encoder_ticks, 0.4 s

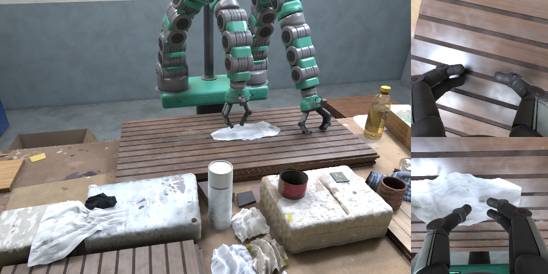R joints -11 10 -12 24 24 19 98, 560 -22 104, 0 -1 -100, 1 -100 1, 27, tips 0 -23 146, 12 21 147, -12 21 147. L joints 7 9 -6 31 13 2 88, 622 298 58, 40 16 -90, 19 -98 -9, 47, tips 0 33 130, 12 -32 131, -12 -32 130. Camera 1623 -355 661, -86 17 -49, 20 98 -1
1927,2159,1915,2316,2320,2264,3165,27,0,-23,146,12,21,147,-12,21,147,2126,2147,1982,2401,2194,2069,3046,47,0,33,130,12,-32,131,-12,-32,130

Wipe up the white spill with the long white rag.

1962,2155,1934,2330,2288,2251,3101,14,0,-17,144,12,17,146,-12,17,146,2124,2148,1978,2401,2197,2069,3049,50,0,34,131,12,-31,131,-12,-31,131
